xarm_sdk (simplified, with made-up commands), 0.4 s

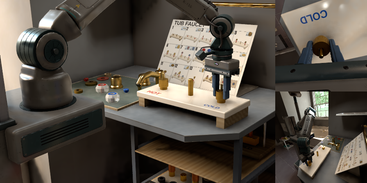R 529 -299 89, 1 0 -100, 20 98 0, 34. Base. Camera -557 -961 496, 69 66 -30, 68 -73 -4
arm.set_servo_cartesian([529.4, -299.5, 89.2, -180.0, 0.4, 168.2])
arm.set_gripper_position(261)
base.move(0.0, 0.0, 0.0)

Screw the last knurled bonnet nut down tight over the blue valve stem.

arm.set_servo_cartesian([529.7, -299.6, 89.0, -180.0, 0.4, 164.3])
arm.set_gripper_position(0)
